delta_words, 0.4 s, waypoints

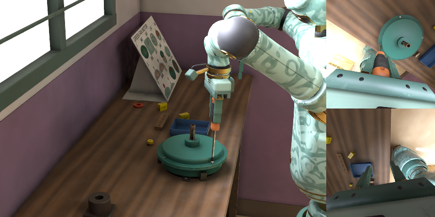R 251 610 1857, 0 100 0, 100 0 -4, 52. L 156 598 1441, -2 100 -1, -17 1 99, 31. Base. Camera 801, 0 37 93, 100 -1 0

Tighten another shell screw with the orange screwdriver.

R right 0 tipaway 0 L right 3 down 4 away 1 tipnear 1 cw 56 tipright 1 close 9 B500500500
